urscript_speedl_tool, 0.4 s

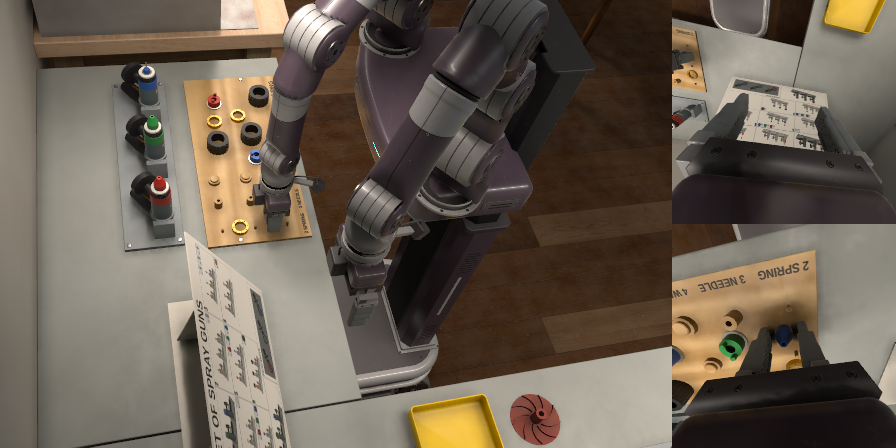R 51 1300 879, 0 100 0, 23 0 -97, 38. L 165 958 526, 0 100 0, 23 0 -97, 94. Base. Camera 1315, 12 82 56, 99 -15 0

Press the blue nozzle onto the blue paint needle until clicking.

speedl(in_tool([-0.001, 0.002, -0.001, -0.01, -0.02, 0.00]), a=5) # right
rq_move(229) # right
speedl(in_tool([0.000, 0.000, 0.000, 0.00, 0.00, 0.00]), a=5) # left
rq_move(0) # left
set_base([0.000, 0.000, 0.000])
